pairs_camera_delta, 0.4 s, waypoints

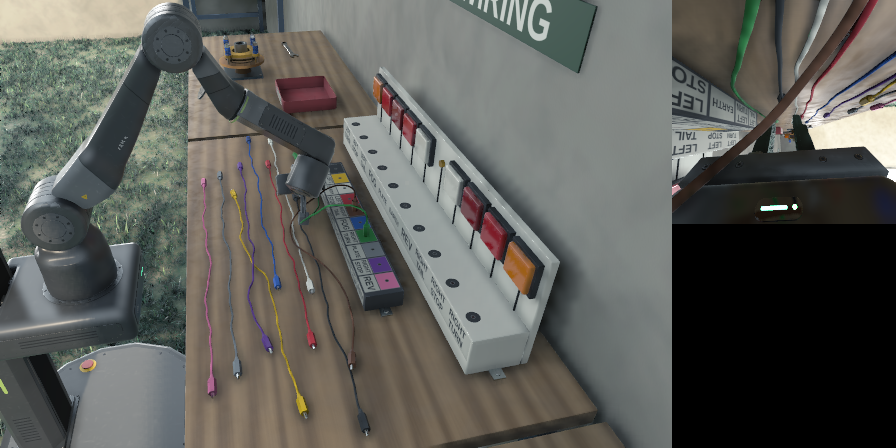R -103 -97 1335, -19 0 98, -98 12 -19, 24. Base. Camera 1520, 0 -82 -58

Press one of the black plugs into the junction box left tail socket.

position x=-1 y=+18 z=+20 rotation rx=+0.2 ry=+0.6 rz=+0.0
